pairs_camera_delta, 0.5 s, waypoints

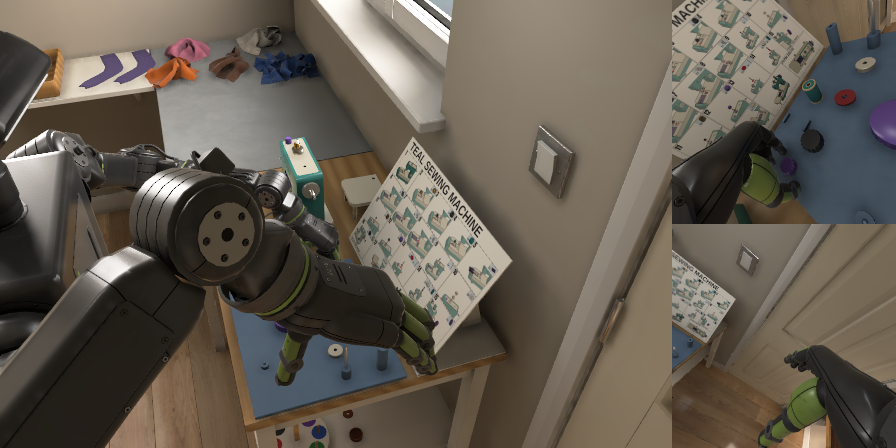R 12 119 509, 1 76 64, 96 -20 22, 96, tips 15 -12 123, 21 106 124, 4 106 125, -13 107 122, -28 104 102. L -35 101 1287, 1 77 64, -98 -14 17, 27, tips 15 -18 125, 15 -76 126, 6 -44 74, -10 -40 66, -21 -39 59. Base. Camera 930, -1 -77 -64

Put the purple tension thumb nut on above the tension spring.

R: position x=-1 y=-1 z=+0 rotation rx=+0.1 ry=+0.0 rz=+0.0 | L: position x=+0 y=+0 z=+0 rotation rx=+0.0 ry=+0.0 rz=+0.0 grip=-10 thumb thumb_x=+0 thumb_y=-7 thumb_z=+0 index index_x=+0 index_y=+10 index_z=+0 middle middle_x=+1 middle_y=+0 middle_z=+1 ring ring_x=+0 ring_y=+0 ring_z=+0 little little_x=+0 little_y=+0 little_z=+0 | base forward=+0 left=+0 turn_left=+0.0
